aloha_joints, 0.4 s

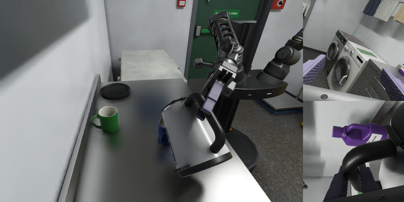R joints 48 24 28 76 -113 23 157, 685 -663 271, 73 -62 -29, -44 -11 -89, 23. L joints 9 0 -20 143 109 59 35, 522 212 183, 86 -50 -7, -46 -84 28, 110. Torso joints 541. Camera 998 -845 513, -83 13 -53, 15 99 1
[0.163, 0.003, -0.352, 2.489, 1.906, 1.036, 0.603, 1.00, 0.834, 0.427, 0.486, 1.335, -1.966, 0.395, 2.735, 0.21, 0.541]

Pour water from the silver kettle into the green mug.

[0.164, 0.004, -0.353, 2.490, 1.905, 1.039, 0.602, 1.00, 0.834, 0.421, 0.487, 1.339, -1.968, 0.396, 2.737, 0.00, 0.542]
